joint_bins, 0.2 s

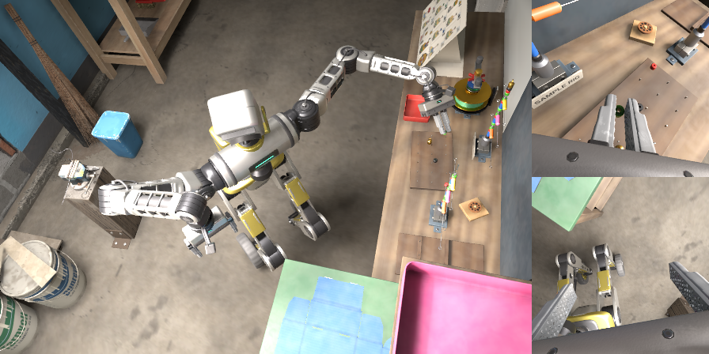R joints -3 131 39 107 -39 103 -141, 298 -272 354, 0 0 -100, 0 -100 0, 110. L joints 91 116 -92 89 -55 54 -52, 335 615 128, 73 -16 -67, -21 -98 0, 12. Torso joints 264. Base. Camera 863 -241 1388, -52 16 -84, 55 82 -19

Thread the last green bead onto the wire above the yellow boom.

128 128 128 128 128 128 128 255 122 109 154 119 120 141 145 21 128 128 128 128
